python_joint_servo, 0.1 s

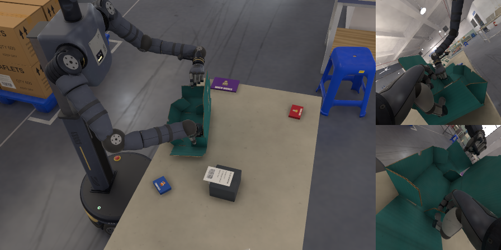R joints 39 30 -57 73 82 -56 -74, 534 -115 39, 15 0 -99, -3 100 0, 0, tips 19 36 105, 19 50 107, 7 46 61, -10 43 56, -22 42 51. L joints 22 29 -19 71 111 -82 -92, 490 151 140, 1 -64 -77, -1 77 -64, 33, tips 17 -13 109, 15 -80 110, 6 -43 74, -10 -40 66, -22 -39 59. Torso joints 822. Base. Camera 734 -1204 1264, -15 69 -71, 99 14 -7
right.servo_j([0.688, 0.524, -0.999, 1.265, 1.429, -0.982, -1.291])
right.gripper.move(0.000)
right.move_thumb(0.019, 0.036, 0.105)
right.move_index(0.019, 0.050, 0.107)
right.move_middle(0.007, 0.046, 0.061)
right.move_ring(-0.010, 0.043, 0.056)
right.move_little(-0.022, 0.042, 0.051)
left.servo_j([0.385, 0.512, -0.340, 1.241, 1.937, -1.426, -1.612])
left.gripper.move(0.033)
left.move_thumb(0.017, -0.013, 0.109)
left.move_index(0.015, -0.080, 0.110)
left.move_middle(0.006, -0.043, 0.074)
left.move_ring(-0.010, -0.040, 0.066)
left.move_little(-0.022, -0.039, 0.059)
torso.move(0.822)
base.move(0.000, 0.000, 0.000)

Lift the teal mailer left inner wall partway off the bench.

right.servo_j([0.681, 0.510, -1.001, 1.228, 1.438, -0.978, -1.319])
right.gripper.move(0.001)
right.move_thumb(0.020, 0.057, 0.092)
right.move_index(0.024, 0.033, 0.094)
right.move_middle(0.007, 0.045, 0.062)
right.move_little(-0.021, 0.041, 0.052)
left.servo_j([0.412, 0.492, -0.420, 1.358, 1.804, -1.323, -1.459])
left.move_thumb(0.016, -0.014, 0.109)
left.move_ring(-0.010, -0.040, 0.067)
left.move_little(-0.021, -0.039, 0.059)
